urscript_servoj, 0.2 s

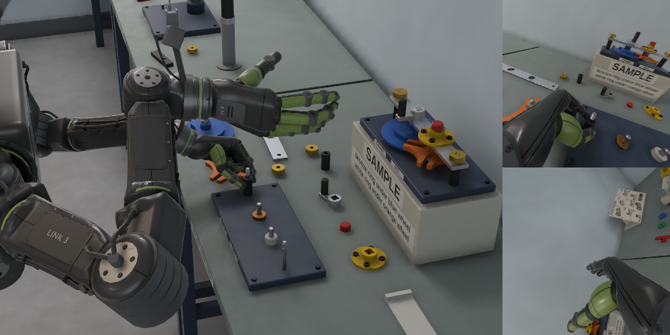R joints 102 61 -69 137 -147 93 -5, 489 -224 482, 90 44 4, 43 -88 -21, 96, tips 15 -12 123, 21 106 124, 4 106 125, -13 107 122, -28 104 102. L joints 6 38 -21 117 19 -47 87, 508 174 49, 40 -68 -62, -87 -50 -1, 7, tips 16 -31 124, 16 -60 125, 7 -45 62, -10 -43 56, -22 -42 51. Torso joints 410. Base. Camera 143 -1241 1027, 22 81 -54, 96 -26 -1
servoj([1.7868, 1.0587, -1.2053, 2.3825, -2.5632, 1.6224, -0.0910]) # right
rq_move(0) # right
set_thumb([0.015, -0.012, 0.123]) # right
set_index([0.021, 0.106, 0.124]) # right
set_middle([0.004, 0.106, 0.125]) # right
set_ring([-0.013, 0.107, 0.122]) # right
set_little([-0.028, 0.104, 0.102]) # right
servoj([0.1106, 0.6627, -0.3603, 2.0434, 0.3273, -0.8184, 1.5217]) # left
rq_move(237) # left
set_thumb([0.016, -0.031, 0.124]) # left
set_index([0.016, -0.060, 0.125]) # left
set_middle([0.007, -0.045, 0.062]) # left
set_ring([-0.010, -0.043, 0.056]) # left
set_little([-0.022, -0.042, 0.051]) # left
set_torso([0.410])
set_base([0.000, 0.000, 0.0000])

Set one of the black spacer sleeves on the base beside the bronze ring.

servoj([0.1090, 0.6571, -0.3634, 2.0305, 0.3230, -0.8065, 1.5179]) # left
rq_move(255) # left
set_thumb([0.016, -0.043, 0.120]) # left
set_index([0.018, -0.047, 0.121]) # left
set_ring([-0.011, -0.044, 0.055]) # left
set_little([-0.021, -0.041, 0.051]) # left
set_base([0.000, 0.000, -0.0001])
